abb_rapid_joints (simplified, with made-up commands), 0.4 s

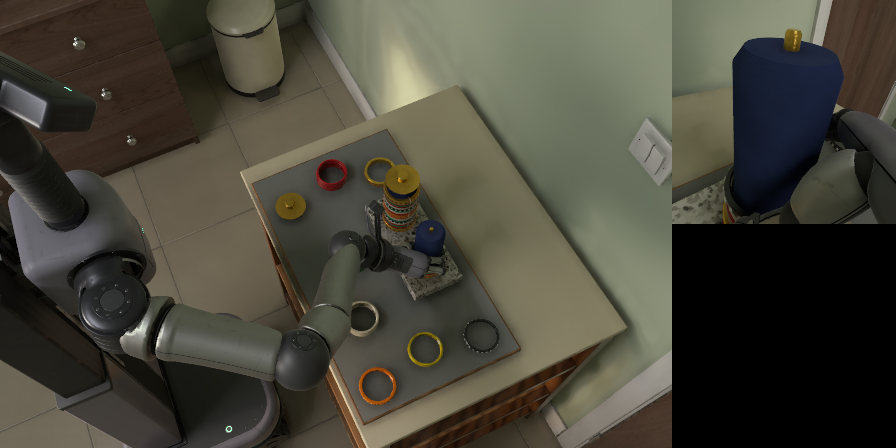R joints 83 41 66 96 17 65 -20, 620 -145 884, 60 30 -74, 52 -85 7, 63, tips 13 0 104, 20 73 105, 5 79 105, -8 35 51. Torso joints 803. Base. Camera 272 -633 2117, 15 45 -88, 92 -39 -5
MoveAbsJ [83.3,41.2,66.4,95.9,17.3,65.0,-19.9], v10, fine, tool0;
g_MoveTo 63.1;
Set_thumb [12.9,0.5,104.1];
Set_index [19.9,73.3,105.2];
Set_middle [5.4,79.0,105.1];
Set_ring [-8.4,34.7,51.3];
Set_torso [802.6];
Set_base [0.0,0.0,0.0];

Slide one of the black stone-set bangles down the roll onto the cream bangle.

MoveAbsJ [83.2,41.2,66.4,95.8,17.3,65.0,-19.9], v10, fine, tool0;
g_MoveTo 59.8;
Set_thumb [12.9,3.3,104.3];
Set_index [19.8,73.5,105.2];
Set_middle [5.4,76.2,105.1];
Set_ring [-8.4,34.0,52.5];
Set_base [0.0,-0.1,0.0];
